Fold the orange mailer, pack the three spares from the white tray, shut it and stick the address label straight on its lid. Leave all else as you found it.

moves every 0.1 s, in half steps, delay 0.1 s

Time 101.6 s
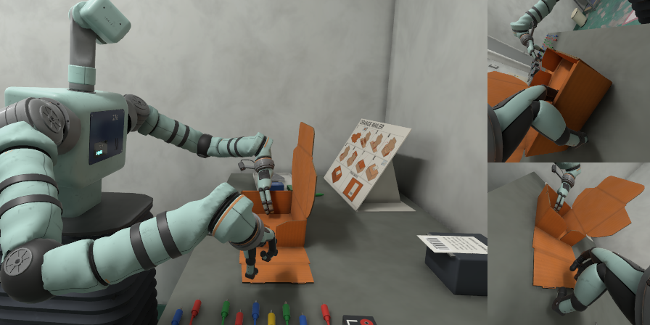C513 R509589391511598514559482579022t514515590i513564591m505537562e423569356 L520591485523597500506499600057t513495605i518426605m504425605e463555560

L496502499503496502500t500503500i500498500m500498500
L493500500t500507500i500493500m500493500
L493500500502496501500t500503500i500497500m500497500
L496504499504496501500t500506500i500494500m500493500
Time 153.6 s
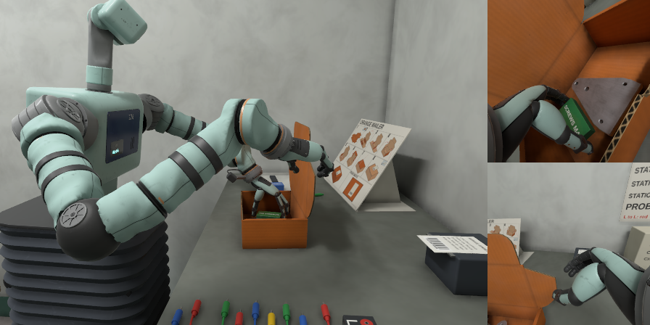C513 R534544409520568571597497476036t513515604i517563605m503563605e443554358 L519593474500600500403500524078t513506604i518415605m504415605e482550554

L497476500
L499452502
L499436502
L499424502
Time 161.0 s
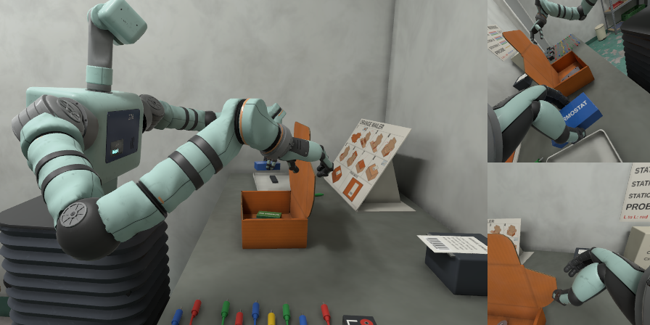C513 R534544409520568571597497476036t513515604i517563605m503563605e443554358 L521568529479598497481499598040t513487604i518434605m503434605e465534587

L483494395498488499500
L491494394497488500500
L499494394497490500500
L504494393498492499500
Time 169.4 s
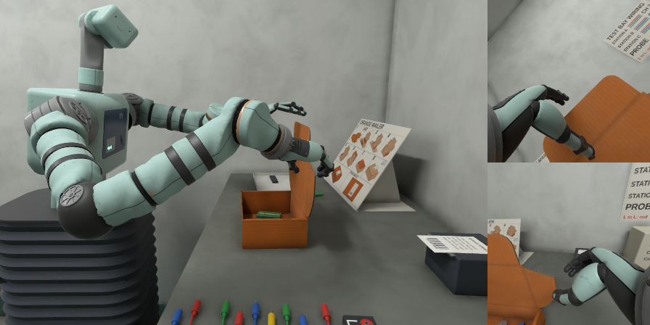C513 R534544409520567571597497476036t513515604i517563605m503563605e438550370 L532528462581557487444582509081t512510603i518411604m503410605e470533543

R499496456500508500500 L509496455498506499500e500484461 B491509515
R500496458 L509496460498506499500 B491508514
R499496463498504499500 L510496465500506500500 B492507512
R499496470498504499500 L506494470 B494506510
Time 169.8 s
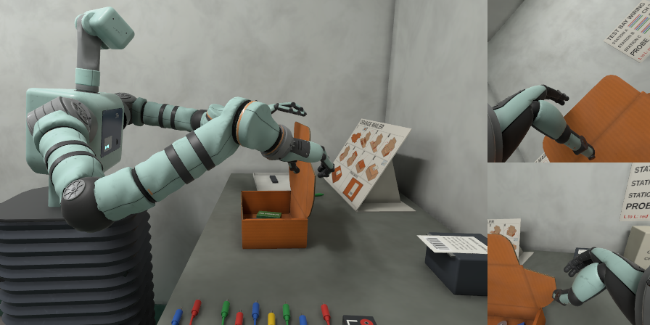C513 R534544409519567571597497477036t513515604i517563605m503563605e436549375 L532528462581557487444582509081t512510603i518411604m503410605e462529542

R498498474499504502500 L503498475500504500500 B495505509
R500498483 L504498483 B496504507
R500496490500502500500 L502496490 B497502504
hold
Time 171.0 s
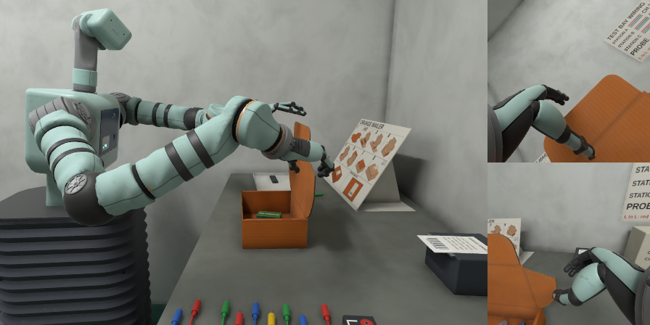C513 R534544409519568571597497476036t513515604i517563605m503563605e436548377 L532528463581557487444582509081t512510603i518411604m503410605e458528541

L541542504497500483500
L516542501498502486500
L480528501
L459516503498500499500
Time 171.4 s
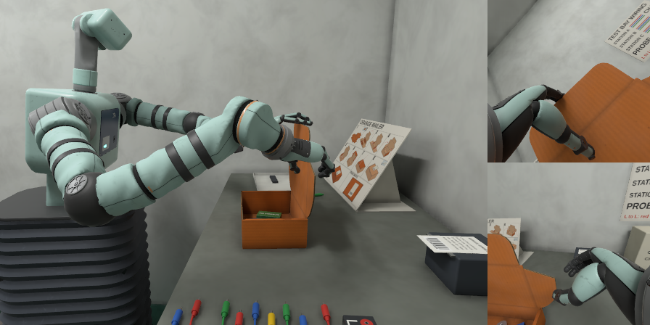C513 R534544409519568571597497476036t513515604i517563605m503563605e436548377 L537536462586550486451587508081t512510603i518408603m503410605e457532539

L452514503e496520512
L457518502i499508503e497518508
L467526501i499509504
L474534502i499512505
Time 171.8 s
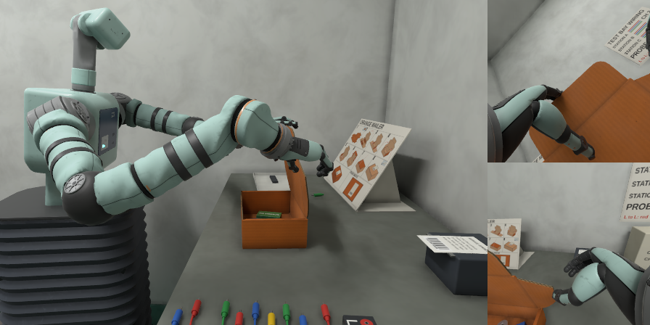C513 R533544409520568571597497476036t513515604i517563605m503563605e436548378 L526539462586549486452587508081t512510603i518401600m503410605e456538543

L479540502i499516507
L482544502i499521508
L483542500i498522508
L477532501i499516505
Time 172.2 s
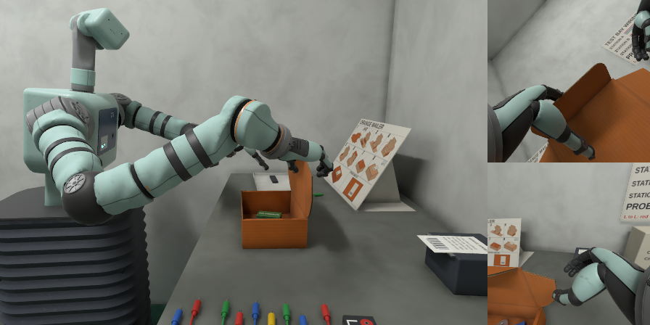C513 R534544409519568571597497476036t513515604i517563605m503563605e436548378 L521545462586549486452587508081t512510603i518411604m503410605e455543544

L472526502e494518501
L476528503e496514499
L486532502i500507502
L499538502
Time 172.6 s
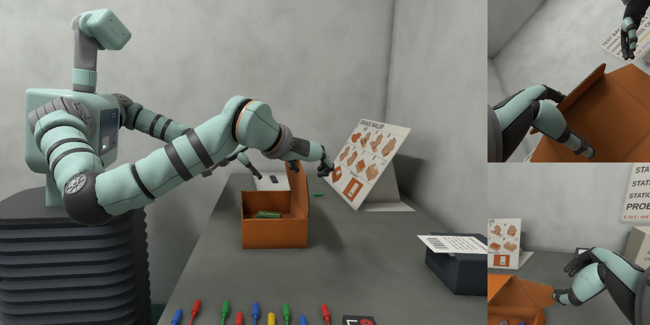C513 R533544409520568571597497476036t513515604i517563605m503563605e436548377 L516552462586549486452587508081t512510603i518415605m503410605e453549544

L503534502i500506502
L493500503i500505501
L482462502t500499500i500506501m500504500
L477436501501500506500e509478504
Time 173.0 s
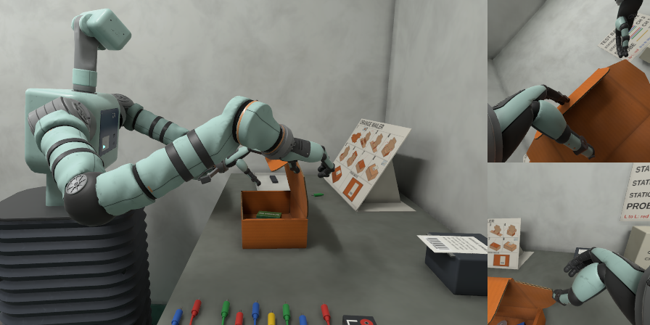C513 R534544409519568571597497476036t513515604i517563605m503563605e436548377 L515552462586549486451587508081t512510603i518418606m503410605e453550544

L476426503501500508500t500497501i500498500e512470501
L477428508499500512500t500494502i500495499e509476504
L481438516495500514500t500495501i500491498m500503500e507484507
L490456532490500515500t500494501i500496499m500502500e503494519
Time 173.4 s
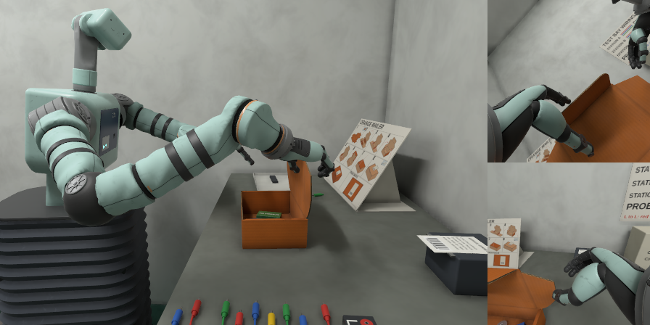C513 R534544409519568571597497476036t513515604i517563605m503563605e436548377 L511538464581556485444583507077t512505605i518417606m503413605e455545546

L497474547485500519500t500486502i500506501m500505501e500506534
L500488556481500521500t500498499i500502499m500505500e497514542
L502494560478500521500t500500499i500503499m500505500e494518547
L504496561478500521500t500503499m500505500e491516548
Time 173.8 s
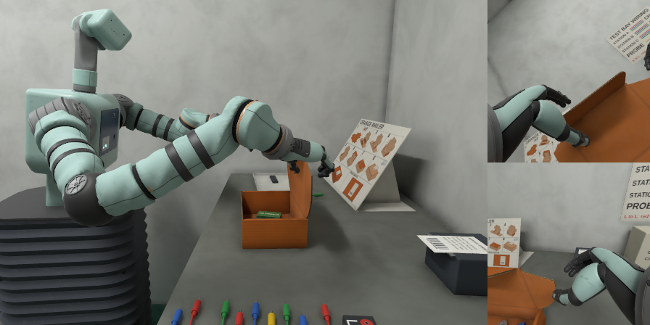C513 R534544409519568571597497476036t513515604i517563605m503563605e436548377 L511536473573565478433575498066t513497606i517420606m503418605e455547552

L504496561478502521500t500498499i500503499m500505500
L504496561478502521500i500505500m500505500
L504498561478500521500t500497500i500506500m500505500
L507500556478500521500t500496500i500506500m500505500e487508542
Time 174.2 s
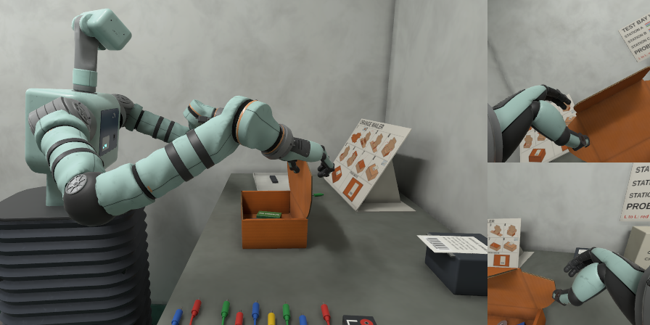C513 R534544409519568571597497476036t513515604i517563605m503563605e436548377 L512536487560572464421559486059t513497604i517424605m503425605e451552566

L514502554477500523500t500490500i500507500m500503500e490502542
L519504550478502524500t500498500i500502500
L526508547478502524500t500496500i500505500m500505500
L533510540478500524500t500498500i500502500m500501500
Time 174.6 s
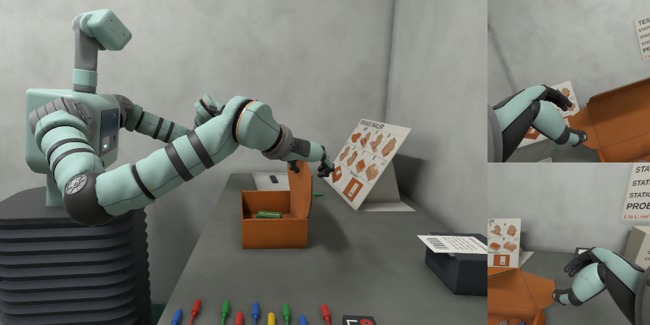C513 R534544409519568571597497476036t513515604i517563605m503563605e436548377 L516538498546574450411541479050t513491605i517430605m503429605e449552574

L539512535477502526500t501488499i500508500m500503500
L546514532477502526500t500499500i500502500m500502500
L550518530476502524500t500497500i500504500m500505500
L552520527474502526500m500505500
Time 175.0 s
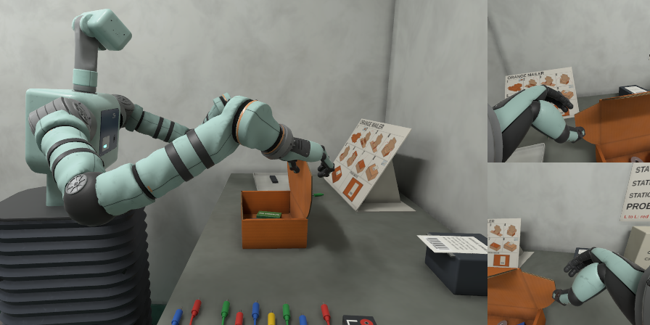C513 R534544409519568571597497476036t513515604i517563605m503563605e436548377 L526542504530571437405518475040t513486604i517435605m503432605e449551576

L549518524478500524500t500496500i500503500m500501500
L527508517488500514500t501488498i500508499m500503499
L505500506497500505500t500499500i501500500m500502500
Lt500503500i500498500
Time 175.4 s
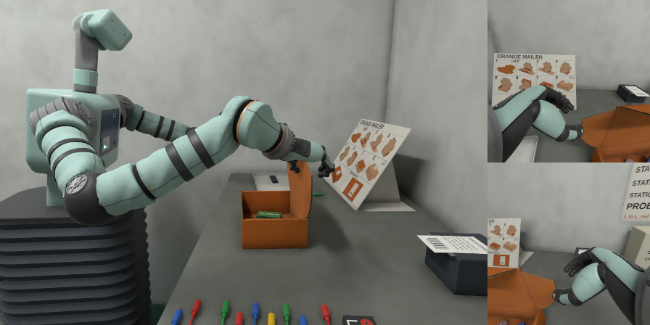C513 R534544409519568571597497476036t513515604i517563605m503563605e436548377 L533544507521568429403503474029t513480604i517440605m503435605e450549576

hold
hold
hold
L498498503
L497498505
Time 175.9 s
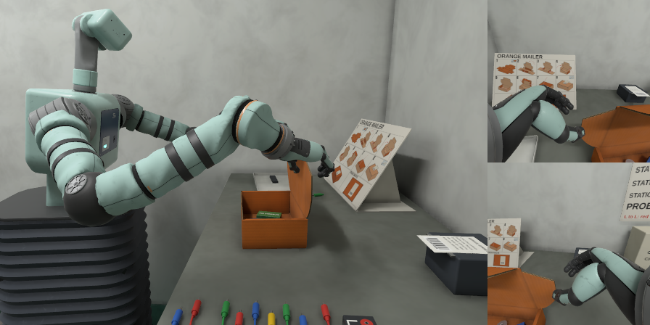C513 R534544409519568571597497476036t513515604i517563605m503563605e436548377 L533544507521568429403503474035t513485604i517437605m503437605e450549576

hold
hold
hold
R505514521499498502500t500501500 L503514485499500502500t500499500
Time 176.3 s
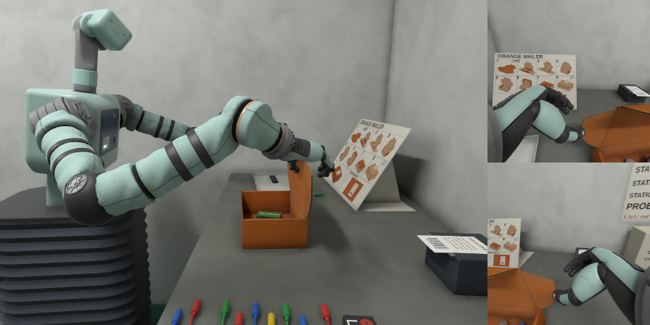C513 R534544409519568571597497476036t513515604i517563605m503563605e436548377 L533544507521568430403503474035t513485604i517437605m503437605e450549576

R512530538500498503500t500508499i500495499m500498500 L509528470499500504500t500492499i500504499m500503499
R511530537t500502500i500498500 L511528471t500498500i500502500m500502500
R507522529t500504500i500496500m500496500 L507522476t500496500i500504500m500505500
R503518527t500503501i500497501m500496501 L503518478t500497501
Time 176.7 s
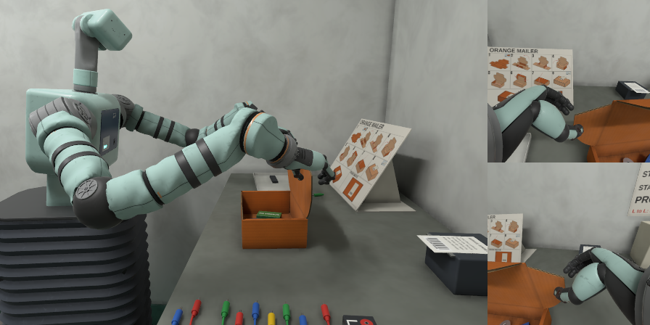C513 R536550415518568571597499477030t513519604i517560605m504562605e438551380 L535550501520568429403501474029t513481604i517439605m504439605e451550571

R502516526i500496500m500496500 L502518480i500504500m500505500
R499508516t500503500i500497500m500496500 L499510487t500497500i500503500
Rt500508498i500494499m500496499 Li501500500m500501500
R498496503t500502500i500499500m500498500 Lt500490497i500504499m500503499
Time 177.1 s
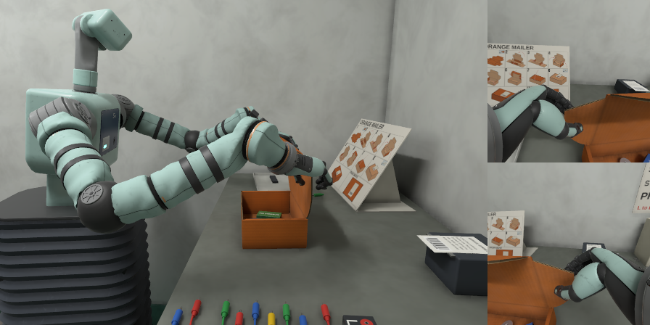C513 R537554419518568571597498477020t513523604i517555605m504556605e439554382 L536554498520568429403501474021t513477604i518443605m504444605e451552568

Rt500506499i500496499m500499500 Lt500499500i500501500m500502500
Rt500498501i500499501m500499501 Lt500499500i500503500m500503500
Rt500504499i500497499m500498499 Li500502501
Rt501514495i500490497m500494498 Li500499500m500499500
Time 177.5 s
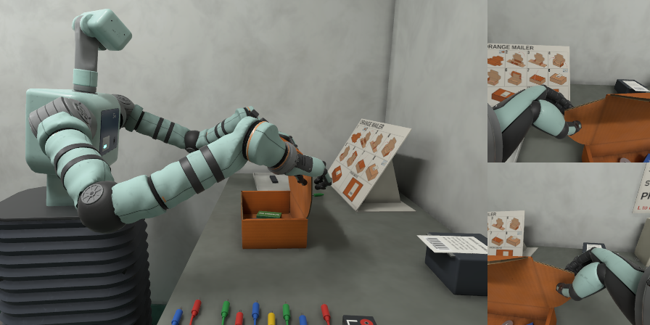C513 R537554419518568571597498477015t513526604i517552605m504554605e439554382 L536554498520568429403501474016t513474604i518445605m504446605e451552568

Rt500499500i501500500m500498500 Lt501490498i500505499m500503499
Rm500500501 Lt500500501i500502500m500501500
Rt499491503i500506502 Lt500495499i500504500m500502500
Rt499496501 Lt499505501i500499501m500499501
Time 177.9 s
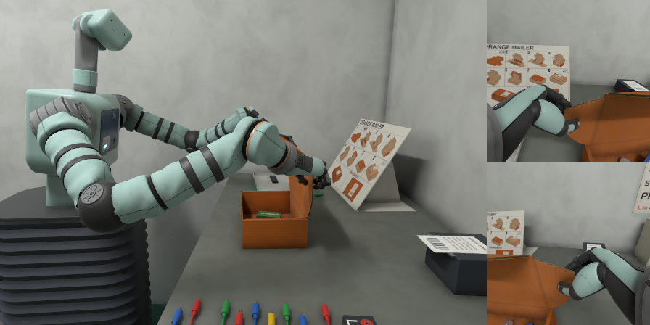C513 R537554419518568571597498477012t513528604i518551605m504552605e439554382 L536554498520568429403501474010t513471604i518448605m504448605e451552568

Rt500501500i500499500m500498500 Lt500497499i500501500m500501500
Rt500504499i500497499 Lt501490497i500506498m500503499
Rt501511497i500493498m500496499 Lt500499500i500502500m500501500
Rt500501500i500499500m500499500 Lt500494498i500506498m500503499
Rt501507498i500496499m500498499 Lt499507502i500500501m500503501
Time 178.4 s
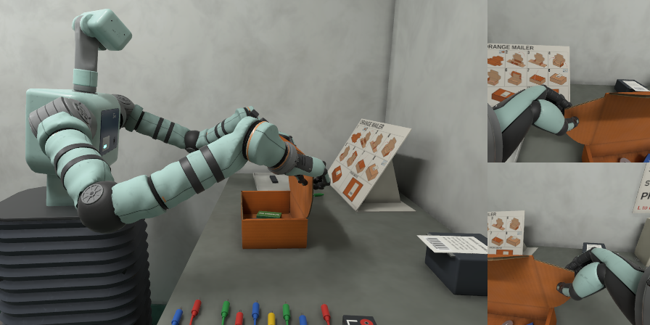C513 R537554419518568571597498477008t513529603i518550604m504550605e439554382 L536554498520568429403501474003t514466602i518452604m504449605e451552568

Rt499496501i500501501m500499500 Lt500494498i500504498m500503499
Rt500501500i500499500 Lt502483492i499510495m500506497
Rt501512496i499492497m500495498 Lt504474486i499516492m500508495
Rt503524489i499484493m500491496 Lt503478489i499513494m500507496
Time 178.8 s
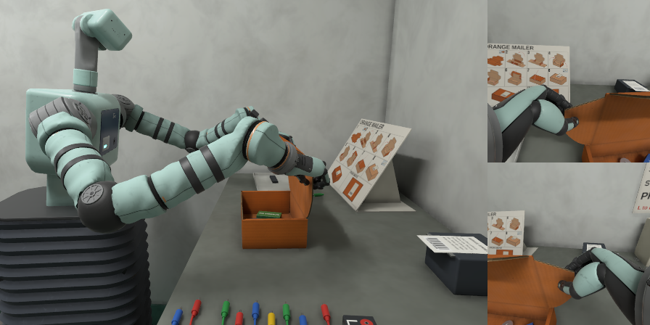C513 R537554419518568571597498477005t513531603i518548605m504549605e439554382 L536554498520568429403501474000t513465602i517455603m503452604e451552568

Rt503524488i499484493m500491496 L498496503t503481491
Ri499486493m501491496 Lt504479489i501514493m501508496
Rt504522487i498485492 Lt504478488i501515493
Rt504524487i499483491m501489495 Lt505476487i502516492m501509496
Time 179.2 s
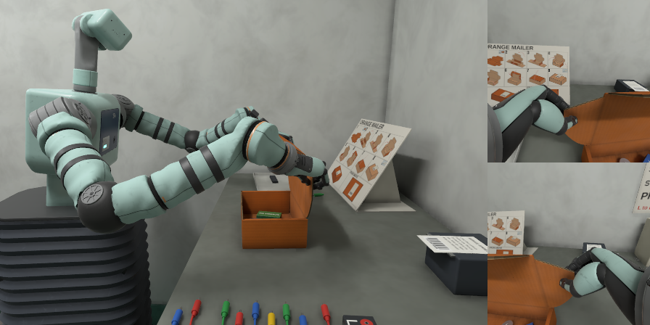C513 R537554419518568571597498477000t513536602i517545604m504547604e439554382 L536553497520568429403501474000t512464602i514455603m503452604e451552568

hold
R494496501 L493498503
R477500501500506493500 L477500501500492493500
R459504503501516488500 L460504499499484487500
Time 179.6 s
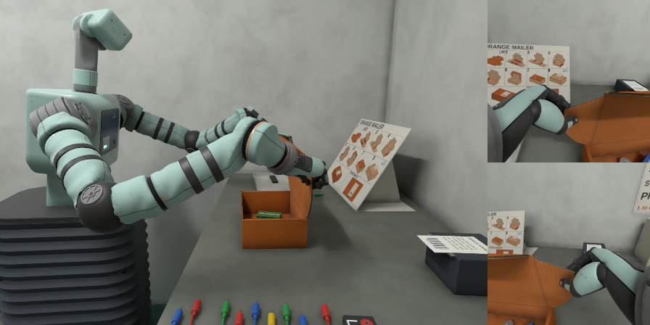C513 R537554419519568571597498476000t513536602i517545604m504547605e439554382 L535554498521568430404502473000t513464602i517455603m504452604e451552568

R449506506501524488500 L450506494498478489500
R453508511503528492500 L454508490499472492500
R460506519504534498500e468536507 L461506482498466496500e483536461
R466504528504536501500 L467504474494462501500e491526447
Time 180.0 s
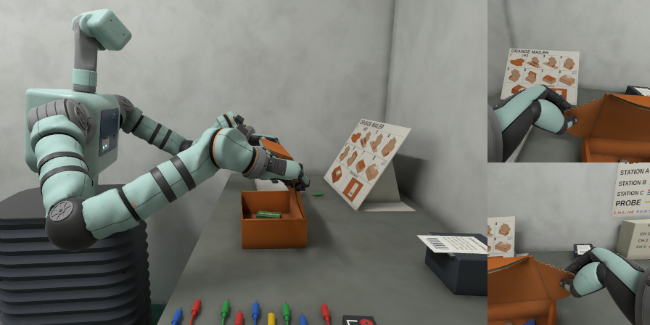C513 R527555421540565565589491455000t512536602i517544604m504547605e426562379 L526555496542565436413509452000t512463602i517455603m504452604e445563565

R473500535503536502500 L471500468493462503500e501508442
R478498538504538505500 L479498463496462502500e505500433
R484498540503538502500t503526485m500493496 L486498461498462503500e501500418
R487500542503536500500 L488500458496464502500e496500412
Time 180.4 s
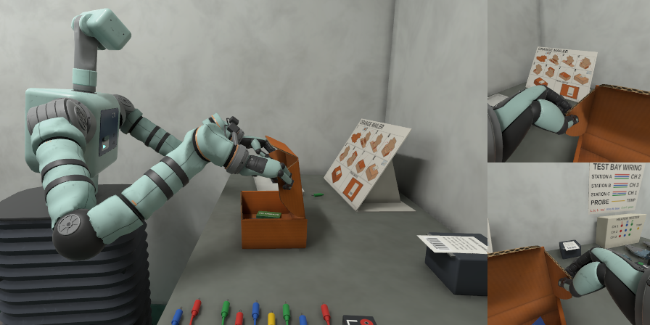C513 R523556427556564553572494431000t515535603i516546604m504544604e428569386 L522555490558564449430506429000t515464603i517454603m504455603e444565551

R487504547504536498500 L487504452497464498500t502475486i500518491m500505497e494494418
R484510550505532493500 L484510452497466493500e498486433
R481518538505518489500 L480518466496482488500e498494474
R477522523503502485500 L477522484499498484500t498477487m500506498e494510508
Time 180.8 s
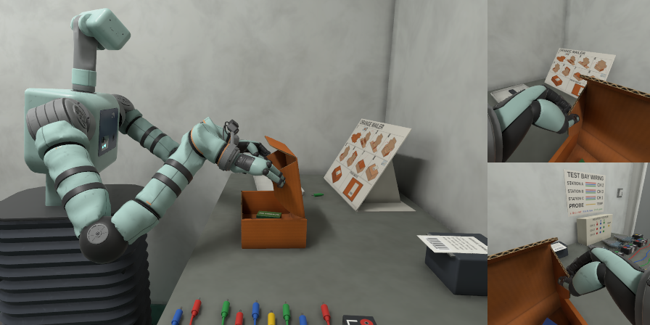C513 R520557432571559538552492415000t518537602i516550605m504547604e430577397 L519557483572559464450508414000t517463602i516449605m504453603e443564538

R474526516501496484500t500523486m500490495 L475526490499504484500e491518520
R476528513503494485500 L476528493497504483500
R479530512503494485500 L479530492497506483500e481526516
R482532512501494484500 L480532491498506486500t497478488e478530511
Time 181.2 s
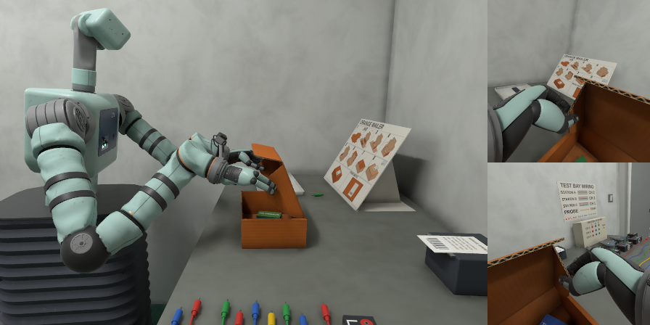C513 R515562433578551537550486415000t518537602i516551605m503547604e422580395 L515562483579550465453515413000t516463602i516449605m503453604e441568541

R483532510503492485500t498522488 L481534492498506486500e474530509
R486534510503492485500 L485534494499506484500e473530508
R487534508502492487500 L486534495500508486500t496479488i500524489e475526512
R491532506501490488500 L490532498501510488500e479524517
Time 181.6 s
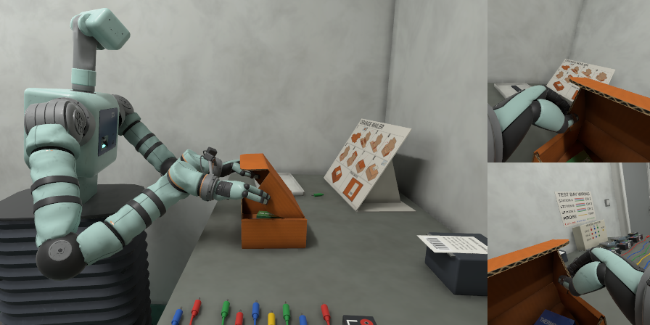C513 R511568433584539538548478415000t518538602i516551606m503547604e410583392 L510569483585538464454522414000t516463602i516449605m503453604e433577544

R494524498497482493500 L494524505505516493500e484520530
R497516490494478498500 L498514510507520497500
R500510493497484500500i500475488 L498506506504516501500
L499504502502510501500
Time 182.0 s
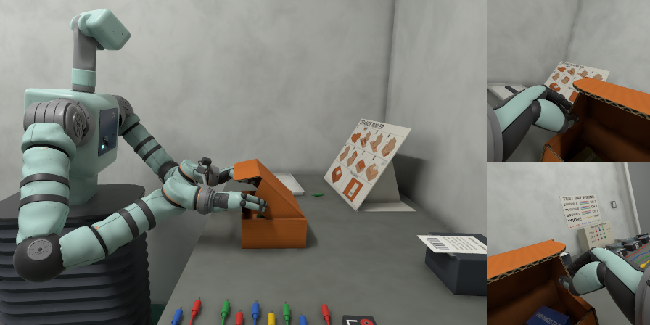C513 R510571431583536543554473420000t518537602i516551606m503547604e406580386 L509572485584536460449526418000t517464602i518450605m503455604e431579549

L500502500t494477487i498522489
hold
Rt497520489i499478490m501492496 Lt492480489i498521490m501503498
Rt496516492i499481492m501493497 Lt491485493i499517493m501501500
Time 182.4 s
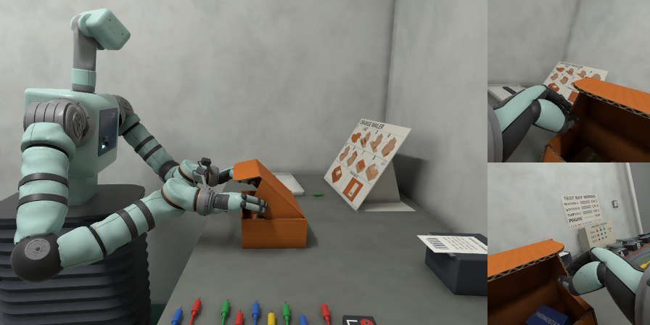C513 R510572431582536544554473420000t519537602i517551606m503546604e406579385 L509572485584536459448527419000t516464602i517450605m503455604e431579550

Rt495514494i499483493m500494498 Lt495491496i500512496
Rt495512495i500485494m500495498 Lt498496499i500504499m500501500
Rt495510496i501487495 Lt502500500i501499500m500500499
Ri501488495m500496498 Lt501500500i500498500m499499500
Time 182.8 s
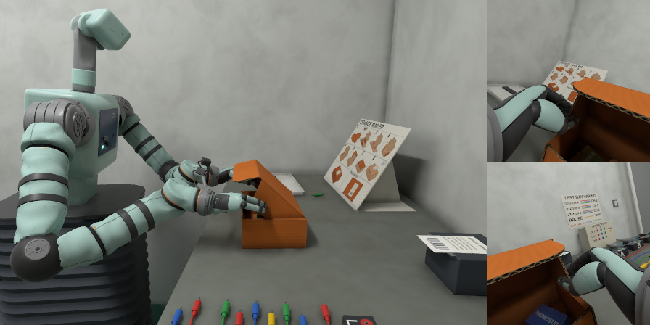C513 R510572431582536544554474420000t518535603i517550605m504546604e406579385 L509572485583536458448527419002t515466603i517449605m504454604e431579550

Rt495509497i500488496m500497499 Lt501501499i500498500m499498500
Li500498500m499498500
Rt495509497 Lt500502500
Rt495509497 Lt500501500
Ri499489496m501498499 Lt500503500i500497500m500497500
Lt498506501i500496500m500495501
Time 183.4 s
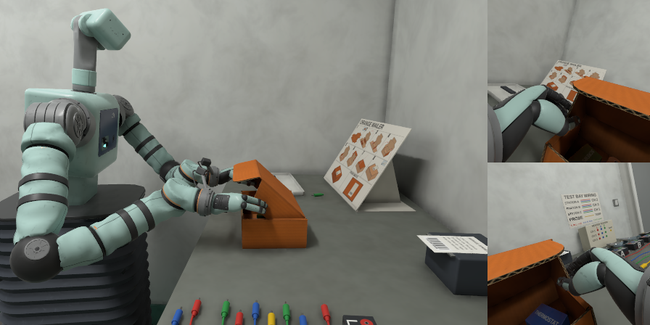C513 R510572431582536545555474421001t517534603i518550606m503546604e406579385 L509572485582537457446526420007t516468603i517446605m503451604e432579551

Lt498507501i500496500m501495501
R499500504 Lt497506501i500499500m501496501
Lt498504501i500502500
Rt497508497m500497499
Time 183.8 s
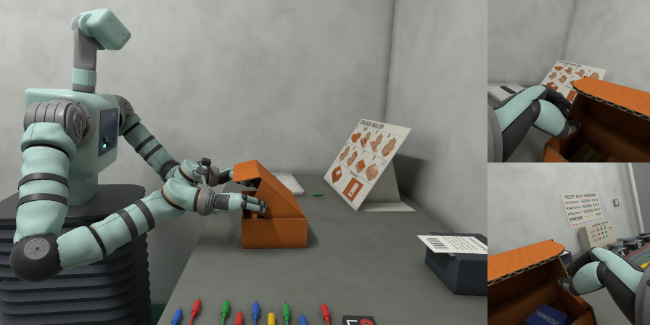C513 R510572431582536545555474421001t517535603i517550606m504547605e406579385 L509572485582537457446526420018t514474604i517443605m503446605e432579551

L492498501t499504500i500499500m500497500
L459496503t499503500
L431490508500502500500t499503500m500497500
L446474528505512506500t500504500i500497500m500496500e483512542
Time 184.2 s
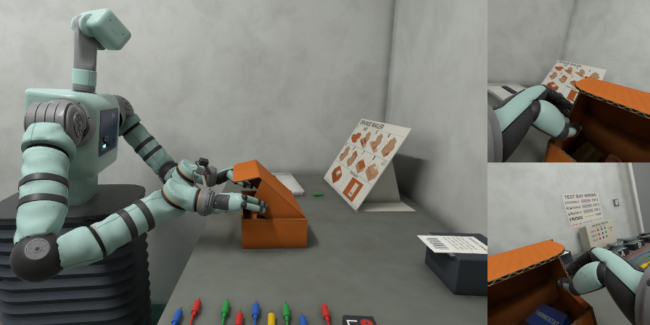C513 R510572431582536545555474421001t517535603i516550606m504546605e406579385 L506572485582537457446526420022t513478604i517443605m504444605e429581551

L474462548511522515500
L489456551513528516500t500505500i500496500m500495500e505490567
L495454545513530516500t500503500m500497500e506486558
L498452535513530516500t500505500i500495500m500495500
